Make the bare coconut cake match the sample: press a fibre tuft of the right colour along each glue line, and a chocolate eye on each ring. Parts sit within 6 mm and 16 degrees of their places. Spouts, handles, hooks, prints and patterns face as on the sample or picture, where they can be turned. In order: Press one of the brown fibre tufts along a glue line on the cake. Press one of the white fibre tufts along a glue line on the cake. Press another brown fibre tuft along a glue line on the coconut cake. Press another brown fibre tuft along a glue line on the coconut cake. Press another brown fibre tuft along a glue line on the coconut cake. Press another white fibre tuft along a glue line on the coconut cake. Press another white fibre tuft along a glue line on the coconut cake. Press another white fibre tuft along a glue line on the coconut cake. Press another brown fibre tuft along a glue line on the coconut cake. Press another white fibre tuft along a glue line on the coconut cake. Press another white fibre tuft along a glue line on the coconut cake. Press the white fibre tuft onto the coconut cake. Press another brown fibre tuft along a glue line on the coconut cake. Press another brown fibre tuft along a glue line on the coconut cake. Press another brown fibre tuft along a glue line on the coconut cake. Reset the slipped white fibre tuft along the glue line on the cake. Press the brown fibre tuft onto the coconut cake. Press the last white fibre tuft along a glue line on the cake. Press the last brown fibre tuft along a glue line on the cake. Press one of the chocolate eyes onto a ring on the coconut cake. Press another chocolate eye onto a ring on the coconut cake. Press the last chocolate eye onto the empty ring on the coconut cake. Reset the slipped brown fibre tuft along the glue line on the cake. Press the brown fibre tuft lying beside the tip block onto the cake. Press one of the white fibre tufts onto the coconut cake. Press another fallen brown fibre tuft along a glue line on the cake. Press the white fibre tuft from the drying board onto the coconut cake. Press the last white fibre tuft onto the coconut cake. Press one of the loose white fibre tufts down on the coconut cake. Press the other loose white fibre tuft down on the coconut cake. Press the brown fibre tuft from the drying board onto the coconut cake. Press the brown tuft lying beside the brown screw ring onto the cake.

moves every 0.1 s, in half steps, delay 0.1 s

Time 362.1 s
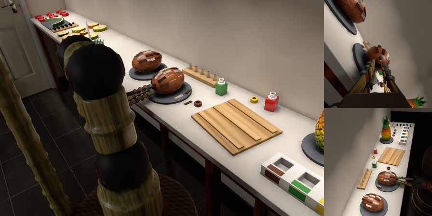C534 R468648510585498553519408466021e436563420

R486468476492504523500
R488462474489506526500
R493456473486506531500
R496454474485506533500
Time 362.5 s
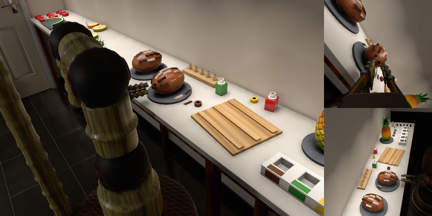C534 R465641505585518549535411472021e440549410

R500452477487506536500
R504458478487508536500
R505458481485508535500
R505458481485506533500
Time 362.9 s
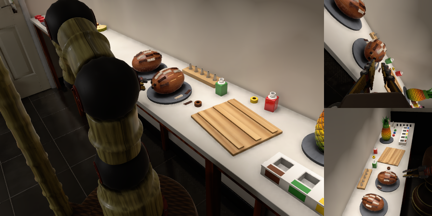C534 R465632501579545542557420479021e447535398

R505458481485506533500
R507460479485508535500
R509460482487508536500
R509460482487506534500
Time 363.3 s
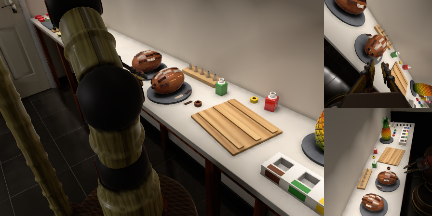C534 R466624497566568533575436484021e455525389

R511462480485506533500
R511462480485506533500
R513462481485506533500
R514462479485506533500
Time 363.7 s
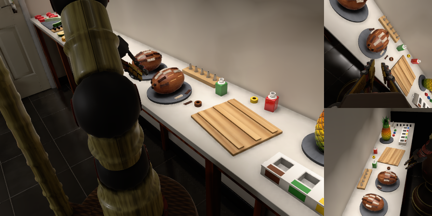C534 R468616493547585522588455486021e460519383

R514464479485508533500
R514464477485506533500
R515462475485506533500
R515462473487506534500
